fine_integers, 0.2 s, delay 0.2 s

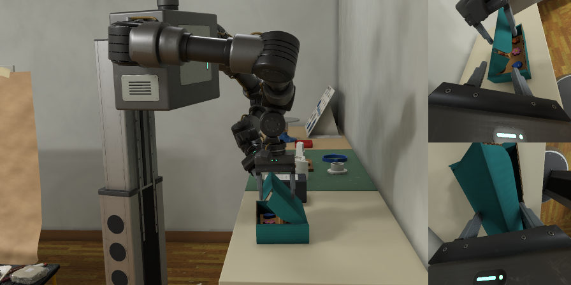R 379 -20 108, 4 1 -100, -96 -27 -4, 78. L 314 113 128, 57 -72 -40, -72 -20 -67, 54. Base. Camera 818 -1455 534, -40 90 -18, 92 39 -4
37864,-2019,10766,-24727,18800,-340,7839,31377,11324,12790,16960,-19620,16918,5417,0,0,0

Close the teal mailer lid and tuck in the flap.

36870,-2432,8790,-24100,18484,-1093,7690,31483,11275,12775,16955,-19612,16923,5417,0,0,-4
